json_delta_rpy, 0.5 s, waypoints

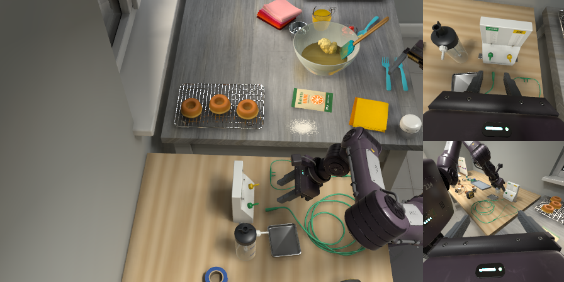R 389 -80 261, -12 95 -30, 98 16 11, 110. L 399 388 126, 42 48 -77, 76 -65 0, 46. Camera -109 916 1324, 51 -32 -80, -59 -80 -6

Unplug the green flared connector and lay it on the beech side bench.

{"right": {"position": {"x": 0.6, "y": 0.0, "z": -0.2}, "rotation": {"roll": 0.0, "pitch": -0.1, "yaw": 0.0}}, "left": {"position": {"x": -7.1, "y": -8.8, "z": 17.8}, "rotation": {"roll": 0.1, "pitch": 0.2, "yaw": 0.1}}}
